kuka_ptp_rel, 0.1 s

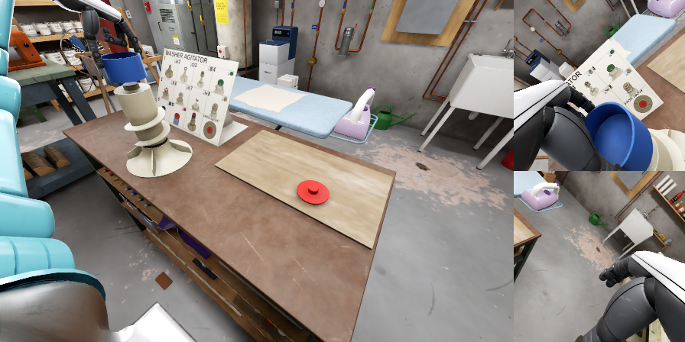R joints 153 66 -76 98 100 -115 35, 397 -368 421, 0 0 -100, 100 0 0, 96, tips 15 -12 123, 21 106 124, 4 106 125. L joints 132 75 -68 56 81 -101 -21, 455 632 316, 0 0 -100, -100 1 0, 59, tips 15 4 124, 15 -96 125, 7 -44 63. Torso joints 209. Base. Head 33 42. Camera 181 46 429, 62 41 -67, 55 -84 0

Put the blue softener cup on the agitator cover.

L: PTP_REL {A1 -0.10, A2 0.10, A3 -0.01, A4 0.08, A5 0.06, A6 0.09, A7 -0.02}
L: GRIP(44.3)
